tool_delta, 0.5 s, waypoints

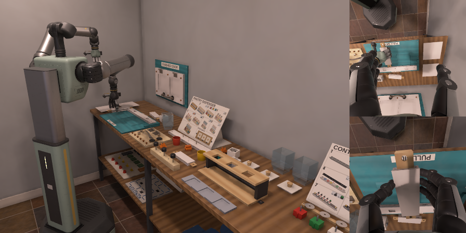R -504 660 2164, -1 100 -1, -57 1 82, 49, tips 0 -35 145, 23 31 146, 0 31 147, -23 32 147. L -661 334 2288, 0 100 -1, -41 1 91, 126, tips 0 76 145, 23 -74 147, 0 -74 147, -23 -74 147. Base. Camera 1619, 0 32 95, 100 0 0

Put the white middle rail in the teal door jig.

R472523538500499500486t500528492i500486497m500484496r500484496 L500500500 B500500500
